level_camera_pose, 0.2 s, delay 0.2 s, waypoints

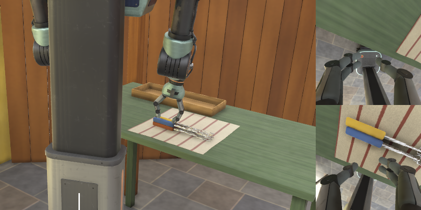R 69 583 1500, -18 98 3, 97 18 -17, 48, tips 0 -33 145, 12 32 147, -12 32 147. L -214 580 1550, 17 98 -3, 97 -18 -17, 33, tips 0 26 145, 12 -25 146, -12 -25 146. Base. Camera 660, 2 34 94, 100 -6 0
R517646625482598503597518483048t500500500i500500500m500500500 L446645637517598497597482483033t500500500i500500500m500500500 B500500500

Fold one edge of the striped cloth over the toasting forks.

R517645625482598503597518484049i500501499 L446645638517598497597482483033 B474509372
